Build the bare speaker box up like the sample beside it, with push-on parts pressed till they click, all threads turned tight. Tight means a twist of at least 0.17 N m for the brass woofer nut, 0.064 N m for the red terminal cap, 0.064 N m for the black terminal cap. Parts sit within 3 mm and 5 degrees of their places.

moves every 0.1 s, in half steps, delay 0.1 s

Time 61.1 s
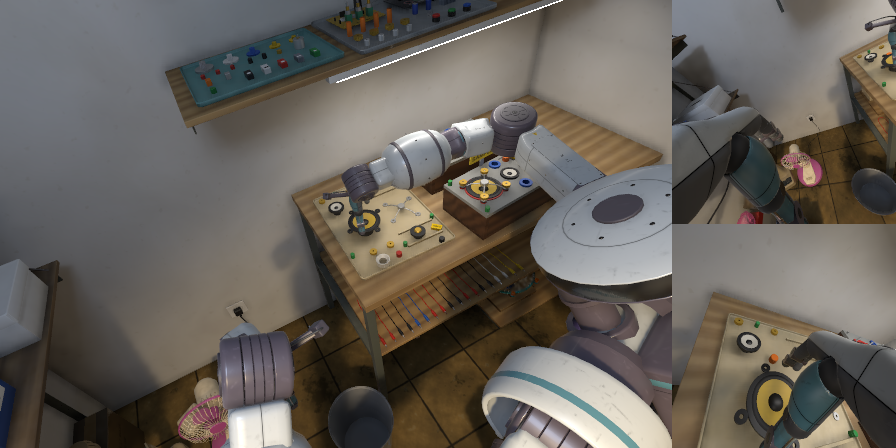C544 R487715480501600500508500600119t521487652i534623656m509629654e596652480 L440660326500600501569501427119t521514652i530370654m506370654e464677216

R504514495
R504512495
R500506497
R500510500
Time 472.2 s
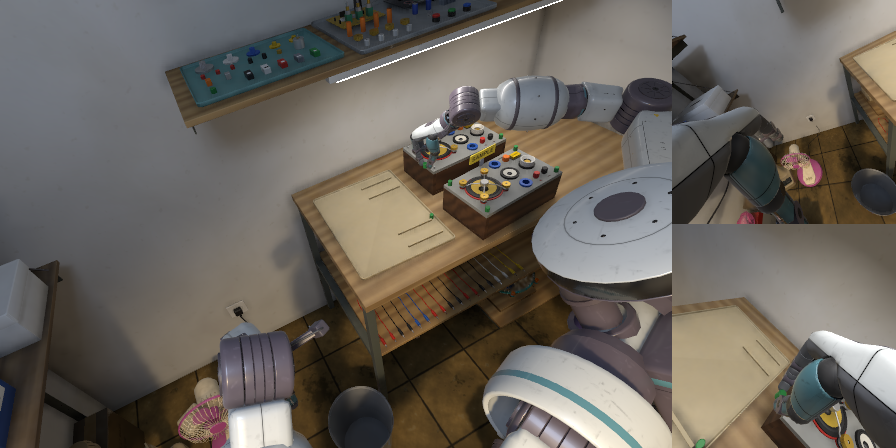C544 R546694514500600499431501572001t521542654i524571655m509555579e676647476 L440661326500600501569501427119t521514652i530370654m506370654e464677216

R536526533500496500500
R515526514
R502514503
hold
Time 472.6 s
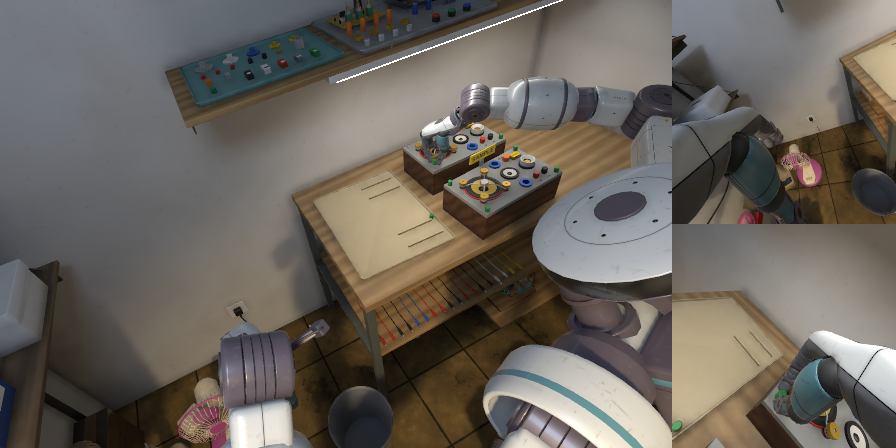C544 R553698520500600499429501571001t521542654i524571655m509555579e683651474 L440661326500600501569501427119t521514652i530370654m506370654e465677216

hold
hold
R503502500502500499500
R503504500
R503506500t502509498i501492498m500501499
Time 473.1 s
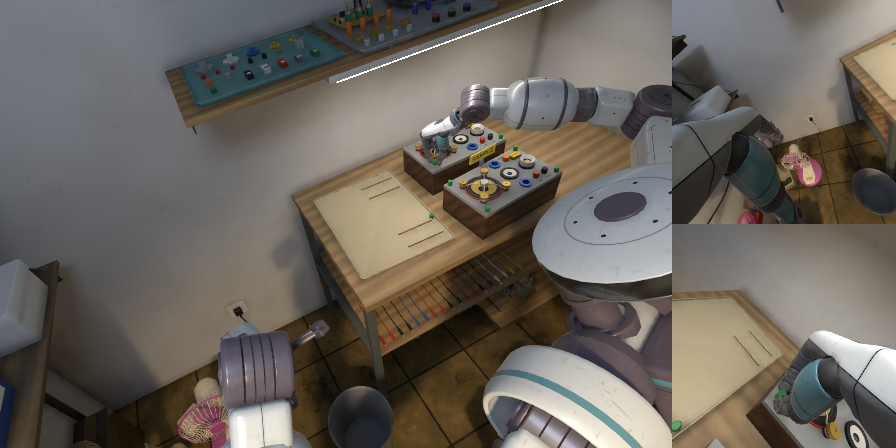C544 R553698520500600500429500571001t521542654i524571655m509555579e683651474 L440661326500600501569501427119t521514652i530370654m506370654e465677216

R501508502
hold
R500502500501500502500
hold
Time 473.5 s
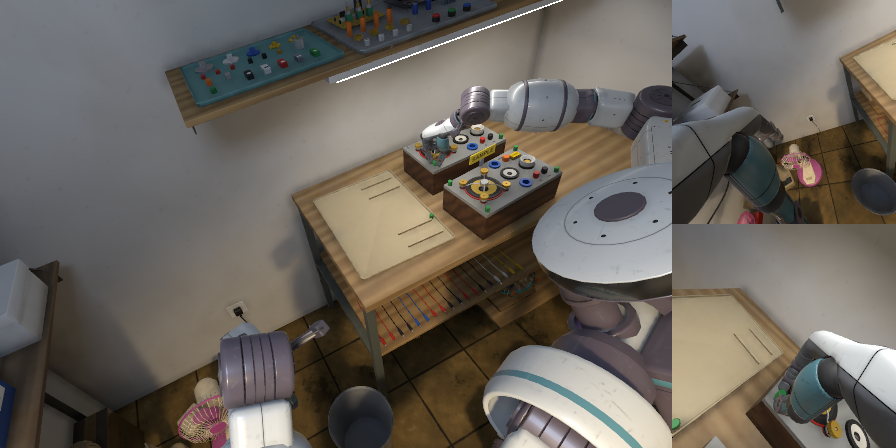C544 R553700520501600500429500571001t522543654i524572656m509556578e684652474 L440661326500600501569501427119t521514652i530370654m506370654e465677216

hold
R498502501t502510497i502489496m500500501
R498508501498500501500t503515495i503484494
R500510500t503516495i503483494
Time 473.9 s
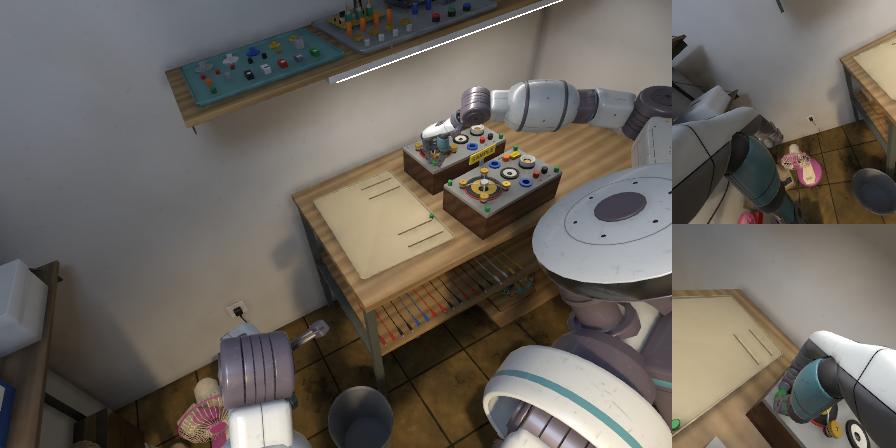C544 R553700520500600501429499571001t522543654i524572655m509556578e684652474 L440661326500600501569501427119t521514652i530370654m506370654e465677216

R500510500t502517495
R499510498
R499512498m500500499
R501512502
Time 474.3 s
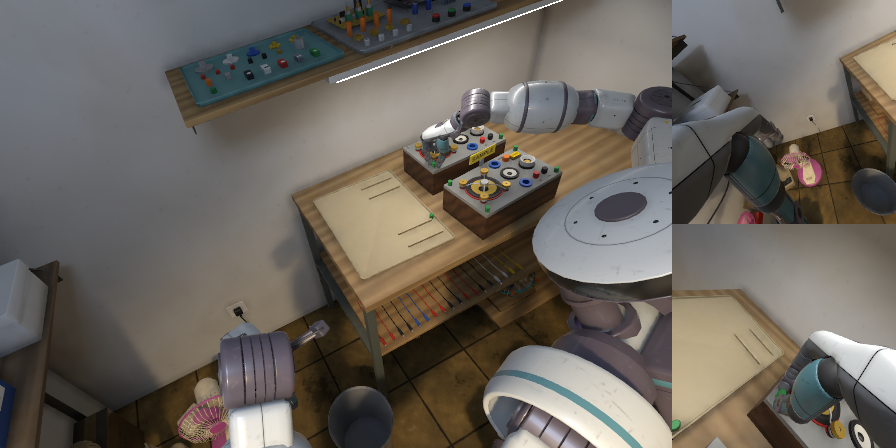C544 R553701520499600500429499571000t522543653i524571655m509556579e684652474 L440661325500600501569501427119t521514652i530370654m506370654e465677216

R503512505
R502512503
R500512500
hold
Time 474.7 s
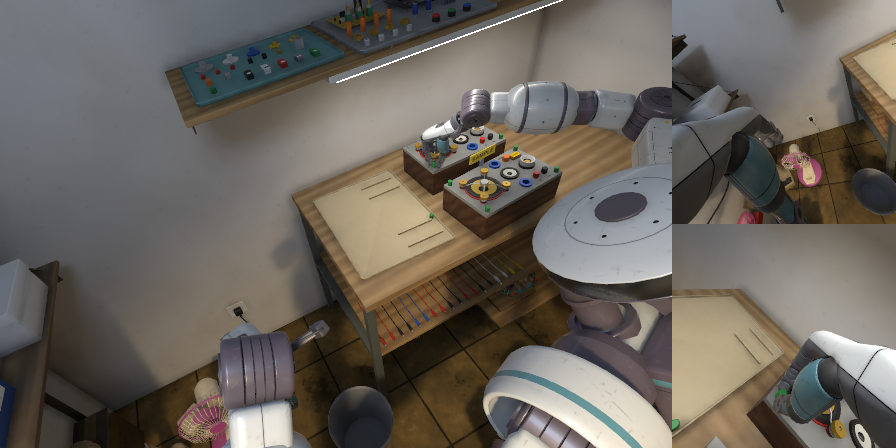C544 R553701520499600500429499571000t521543653i524571655m509556578e684653474 L440661325500600501569501427119t521514652i530370654m506370654e465677216

hold
hold
R499512498499500498500t503519494i503480493
R498514497t503520493i503479492
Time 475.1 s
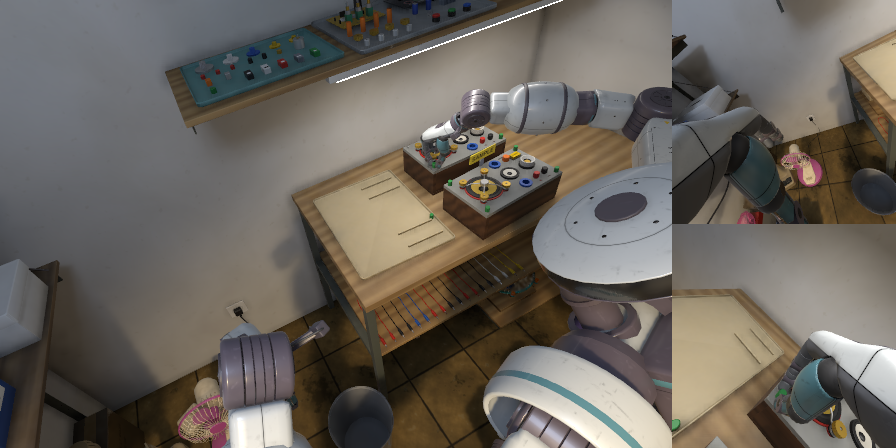C544 R553702520499600500429499571000t521543653i524571655m509556578e684653474 L440661325500600501569501427119t521514652i530370654m506370654e465677216

R500516500t504520493
R505516504
R503516505t504520493
R501516502
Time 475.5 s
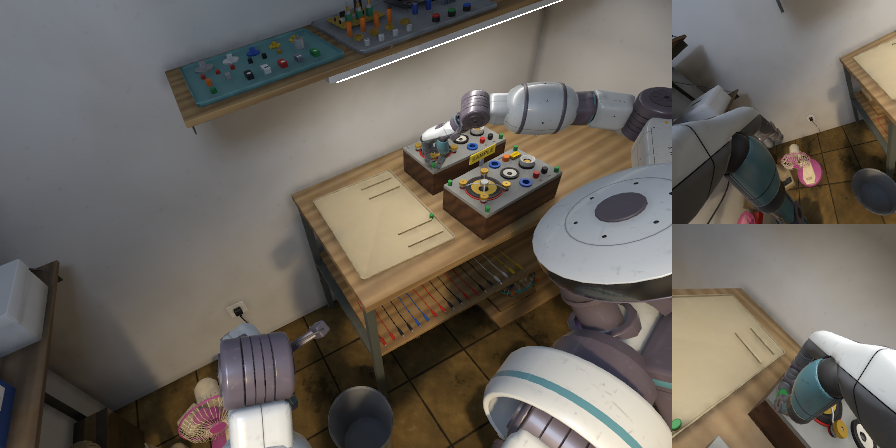C544 R553702520499600500429500571000t521544653i524571655m509556578e684653474 L440661325500600501569501427119t521514652i530370654m506370654e465677216

hold
R500514500
hold
hold
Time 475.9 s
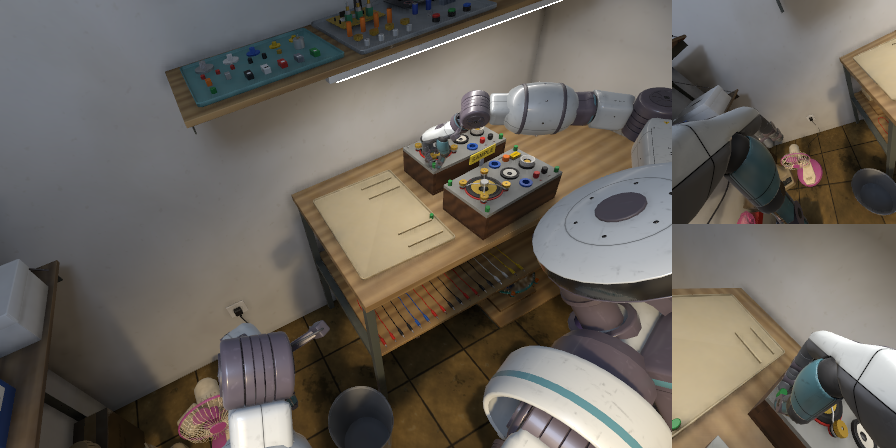C544 R553702520499600500429499571000t521544653i524571655m509556578e684653474 L440661325500600501569501427119t521514652i530370654m506370654e465677216

Rt502510497i502489496
Rt500499500i500499500
Ri500501500
hold
Rt501500500i500501500
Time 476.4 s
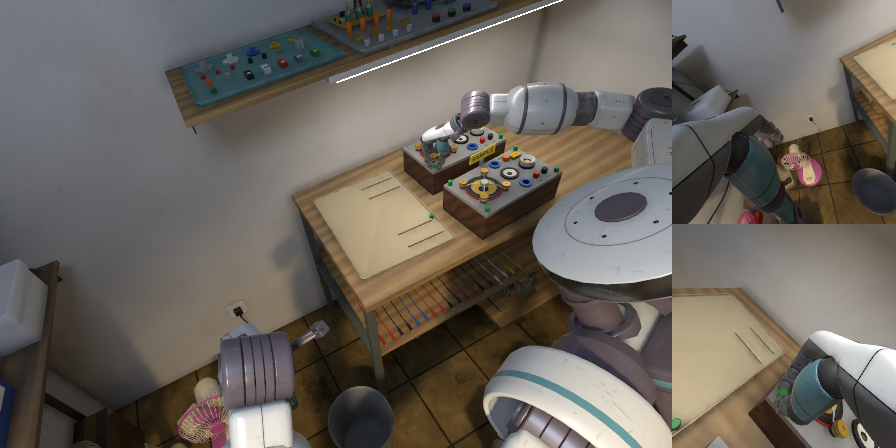C544 R553703520499600500429500571002t521542653i524572655m509556578e684653474 L440661325500600501569501427119t521514652i530370654m506370654e465677216

Rt501499500i500502500
Rt500495500i499506500m500500501
Rt500491500i498510500m500500502
Rt500493500i498511500m500498509
Rt500497500i498512500m500499506
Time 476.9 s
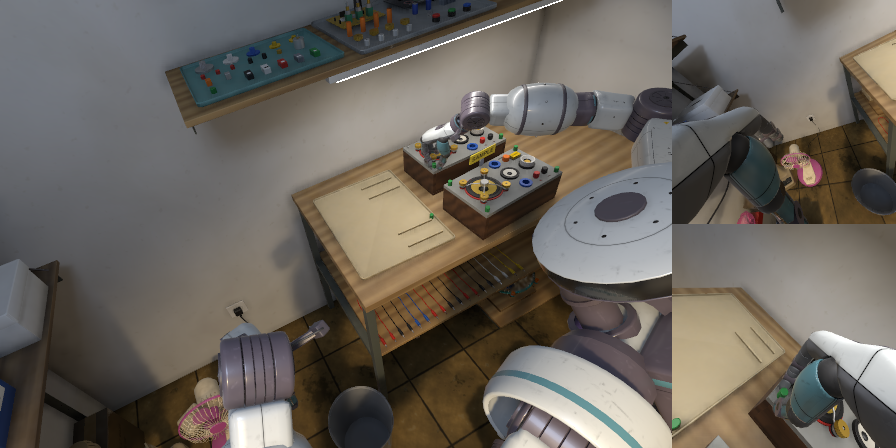C544 R553703520499600500429500571007t521538653i524574654m509556579e684653474 L440661325500600501569501427119t521514652i530370654m506370654e465677216

Rt500501500i498510500m500499509
Ri499508501m500501505
R500498500m500501504
R500484500m500500503e497488500
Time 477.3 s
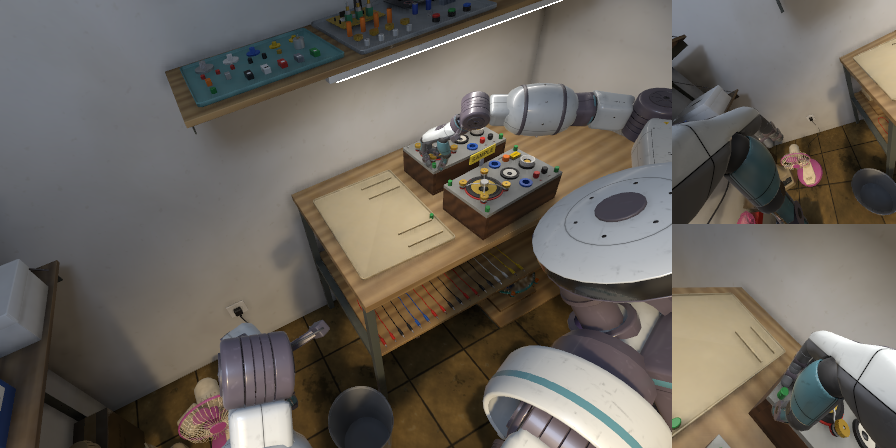C544 R553703520499600500429500571013t521535653i523582653m509554589e684653474 L440661325500600501569501427119t521514652i530370654m506370654e465677216

R500470500504500502500i500501501m500500502
R502460496511500509500i500495500m500500502
R504470495511500512500i500494500m500500502
R502486496
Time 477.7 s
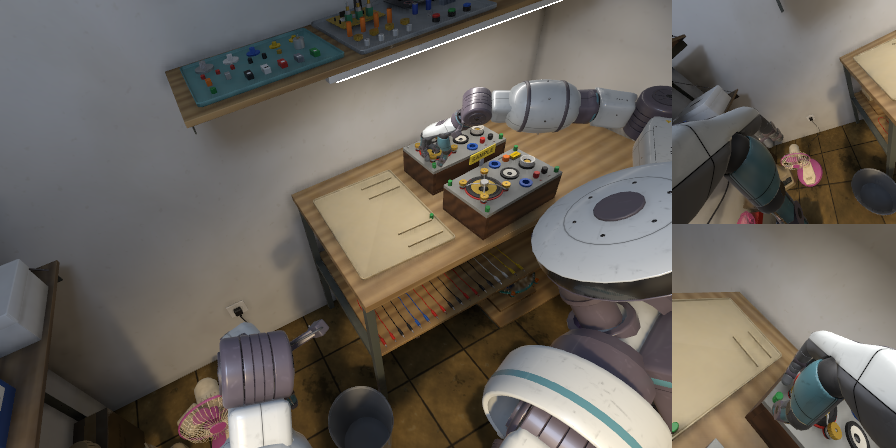C544 R553698520497600503429495571015t521535653i523586655m509555591e686652473 L440661326500600501569501427119t521514652i530370654m506370654e465677216

hold
R498502501i500499500
Rt500503500i500496500
Rt500505500i501494500
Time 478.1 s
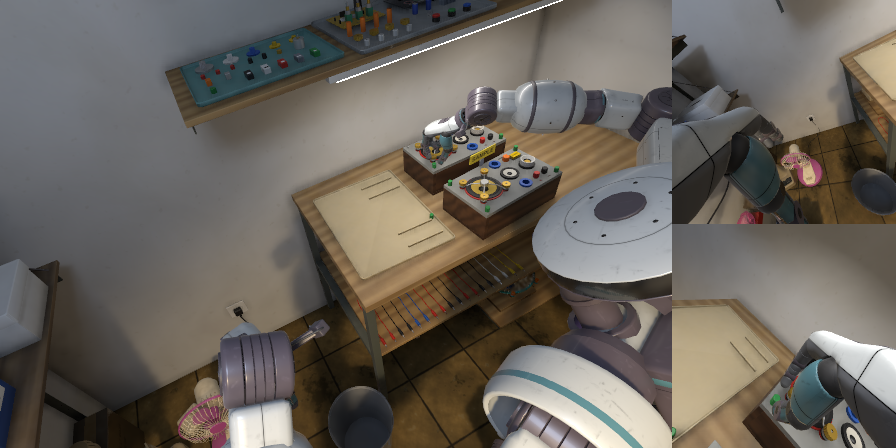C544 R553696520494600506429491570012t521535653i523581655m509555593e688653472 L440661326500600501569501427119t521514652i530370654m506370654e465677216

Ri501494500
Rt500505500i501494500
Rt500504500i501494500
Rt500504500i501494500
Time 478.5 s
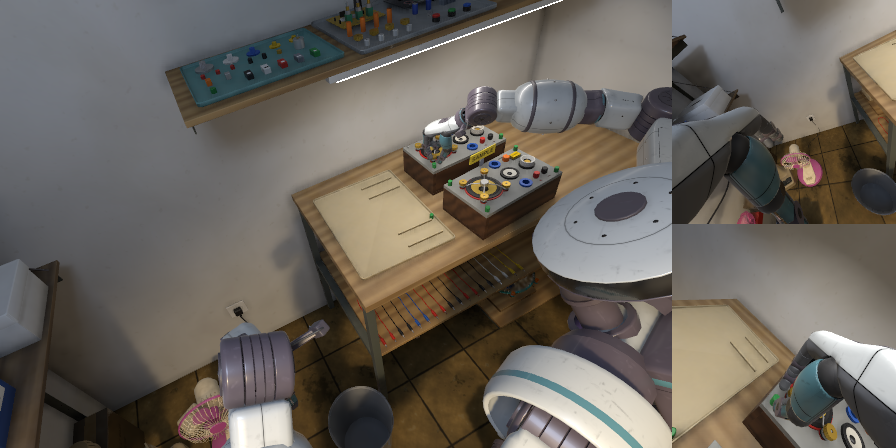C544 R553696520494600506429492570004t521540653i524575655m509555593e688653472 L440661326500600501569501427119t521514652i530370654m506370654e465677216

Rt500504500i501494500
Rt500505500i500494500
Rt500505500i500495500
Rt500505500
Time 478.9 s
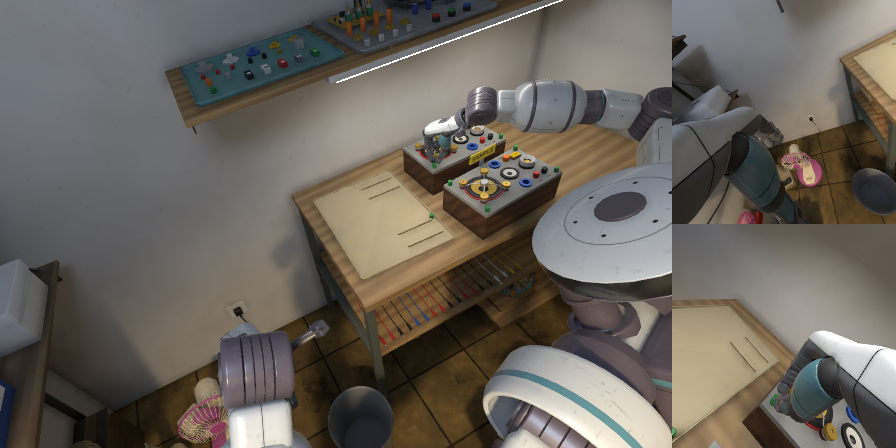C544 R553696520494600506429492570000t522545653i525568656m509555593e688653472 L440661326500600501569501427119t521514652i530370654m506370654e465677216

R500504500t500505500
R500508500t500507498i501492498m500500499
R501514502t501509497i502489497m500499496
R501516502t500502499i501496499
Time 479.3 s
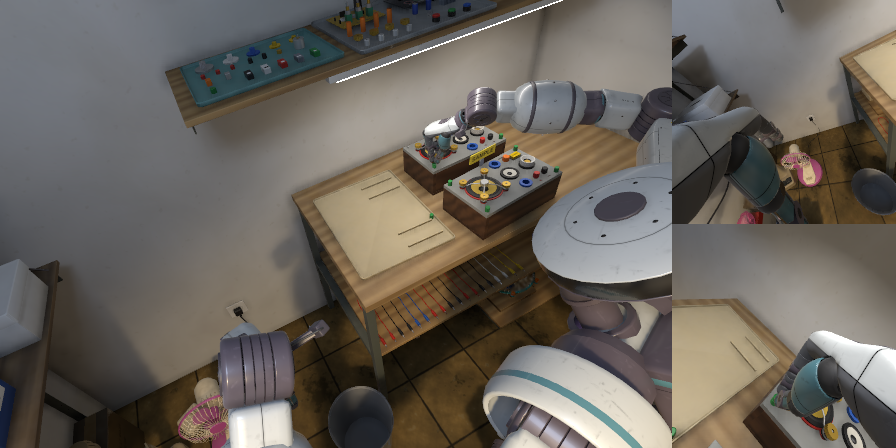C544 R553697520494600506429492570000t521549654i525566655m509555593e688653472 L440661326500600501569501427119t521514652i530370654m506370654e465677216

R501516502t500502499m500500496
R501518502t500504499i500497499
R500524503t501514496i502485495m500500498
R501532504t501509498i502490497
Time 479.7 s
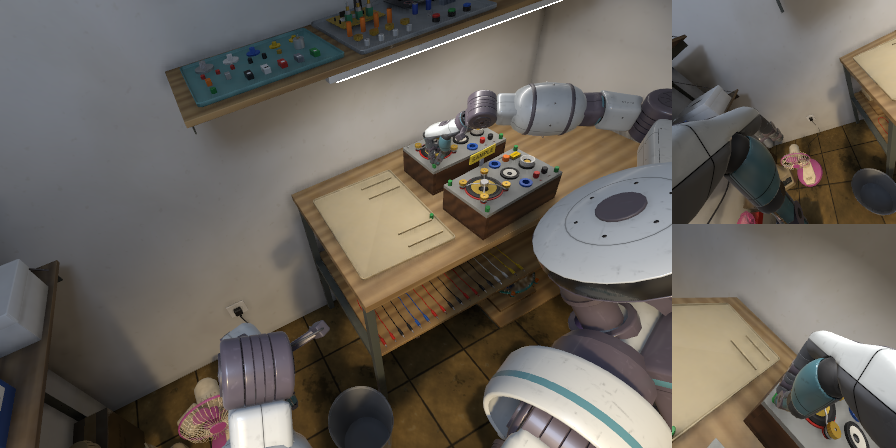C544 R553698520493600506429491570000t521549653i525565655m509554588e688654472 L440660325500600501569501427119t521514652i530370654m506370654e465677216

R502536506t501505498i501494498
R503542505t501501500i500501500m500500502
R501538504t501508498i501492497
Rm500500501
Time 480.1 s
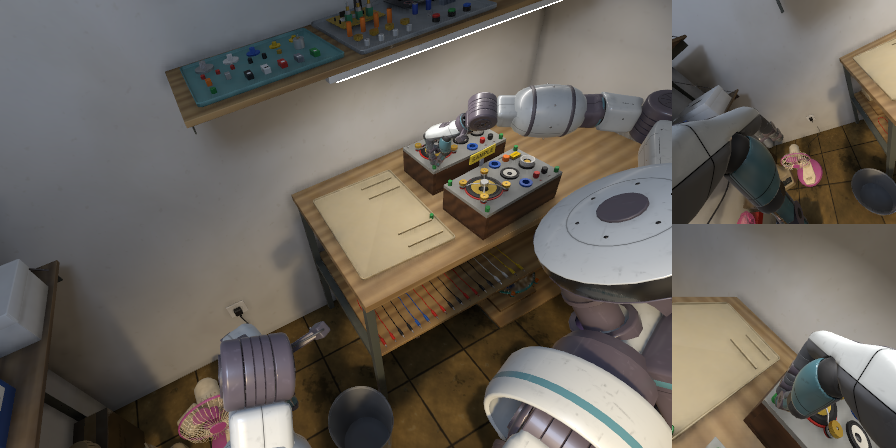C544 R553700520493600506430490570000t521548653i525563655m509554588e688654472 L440660325499600501569501427119t521514652i530370654m506370654e465677216

hold
hold
R500526503
R498512501
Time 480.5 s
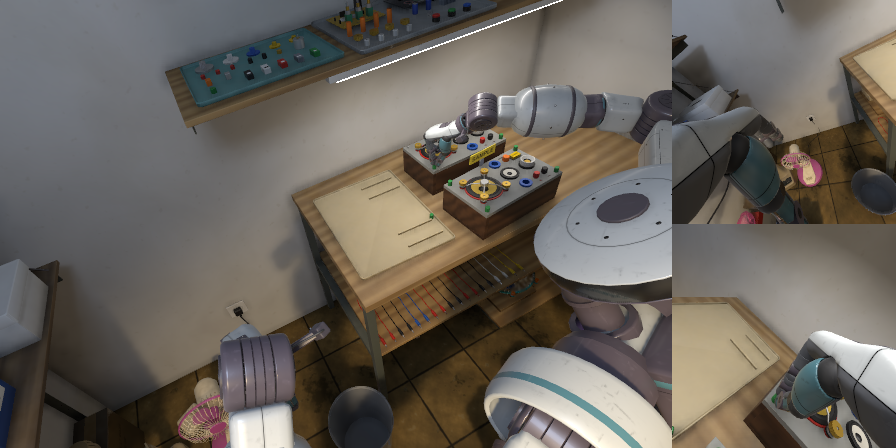C544 R553700520492600506430490570000t520548654i526562654m509554589e688655472 L440660325499600501569501427119t521514652i530370654m506370654e465677216

R497500500
R498486497e497488500
R498468497e497484500
R498454494i501494498e497484500
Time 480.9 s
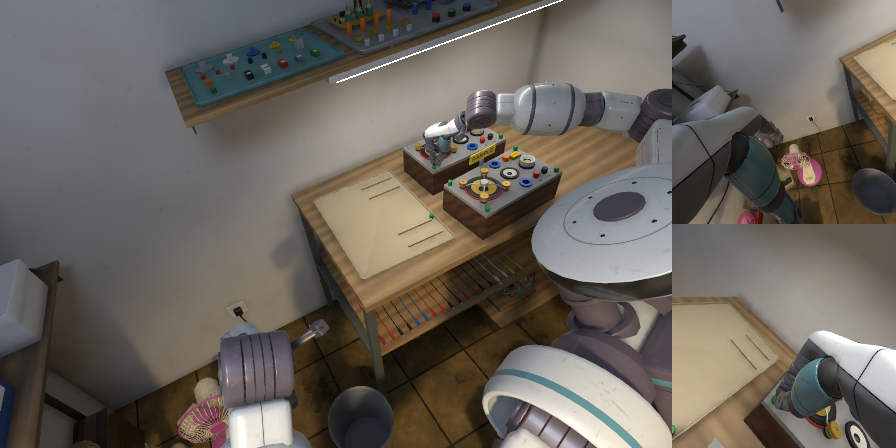C544 R553698520494600505429492570000t521547654i526561654m509554589e688654472 L440661326500600500569501427119t521514652i530370654m506370654e464677216

R495460479500508500500t501505498i500500499m500500501
R489474461499516498500t501496499i498514502m500500503
R483492438497526495500t501489499i498518501m500500504
R479506422495534493500i497519501
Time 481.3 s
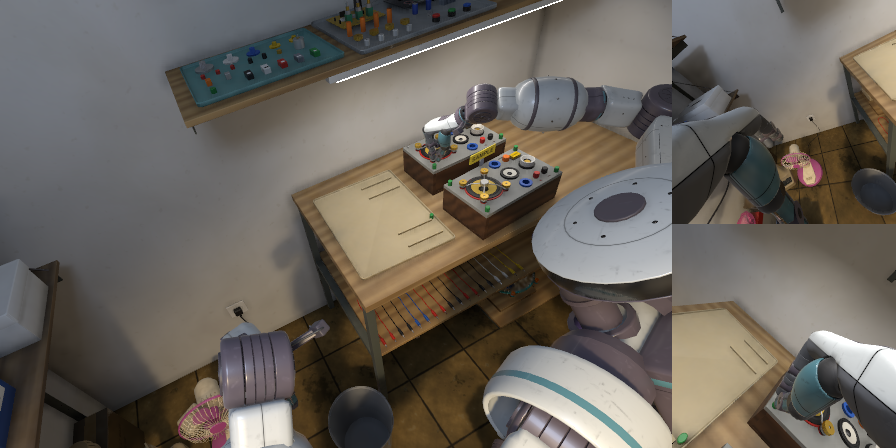C544 R552691514494600505435492576000t521546653i525565655m509554590e686651472 L440660326500600501569501427119t521514652i530370654m506370654e464677216

R476522411494538495500i498514500
R478538410494538495500i499505499e444476521
R478560417495534496500e444480521
R480576428495530496500
